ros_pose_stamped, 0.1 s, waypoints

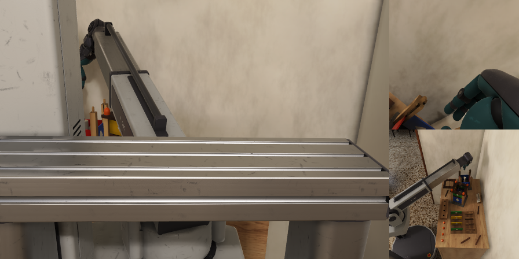R 749 352 1193, 1 -2 -100, 20 98 -2, 16, tips 15 32 122, 24 63 123, 6 63 123, -8 31 78, -18 32 70. Base. Camera -527 5 1492, 94 -6 -33, -5 -100 3
pose: {position: {x: 0.7492, y: 0.3524, z: 1.1926}, orientation: {x: 0.101, y: 0.995, z: -0.011, w: 0.008}}
gripper: {position: 0.0161}
thumb: {thumb_x: 0.0149, thumb_y: 0.0317, thumb_z: 0.1219}
index: {index_x: 0.0235, index_y: 0.0626, index_z: 0.1229}
middle: {middle_x: 0.0060, middle_y: 0.0630, middle_z: 0.1230}
ring: {ring_x: -0.0083, ring_y: 0.0314, ring_z: 0.0778}
little: {little_x: -0.0182, little_y: 0.0321, little_z: 0.0700}
base: {forward: 0.0000, left: 0.0000, turn_left: 0.000}

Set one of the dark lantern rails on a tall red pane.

pose: {position: {x: 0.7467, y: 0.3194, z: 1.1958}, orientation: {x: 0.147, y: 0.989, z: -0.012, w: 0.008}}
gripper: {position: 0.0163}
thumb: {thumb_x: 0.0151, thumb_y: 0.0312, thumb_z: 0.1220}
index: {index_x: 0.0236, index_y: 0.0620, index_z: 0.1232}
middle: {middle_x: 0.0060, middle_y: 0.0622, middle_z: 0.1230}
ring: {ring_x: -0.0083, ring_y: 0.0313, ring_z: 0.0773}
little: {little_x: -0.0178, little_y: 0.0319, little_z: 0.0703}
base: {forward: -0.0001, left: 0.0002, turn_left: 0.000}
